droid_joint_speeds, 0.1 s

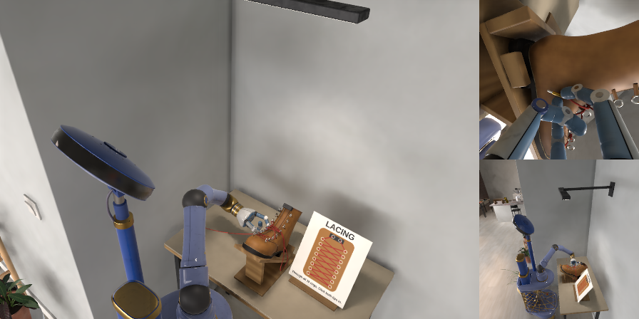R joints -45 49 -22 88 -48 92 134, 515 16 946, -1 -98 -22, 1 -22 98, 17, tips 0 27 99, 10 6 140, -10 2 138. Torso joints 440. Base. Camera -517 -618 2174, 65 50 -57, 62 -79 2

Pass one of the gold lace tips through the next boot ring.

[0.00, 0.00, 0.00, 0.00, 0.00, 0.00, 0.00, 0.81, 0.000, 0.000, 0.000, 0.000, 0.000, 0.000, -0.005, 0.013, 0.002, 0.000, 0.000, 0.000, 0.00]
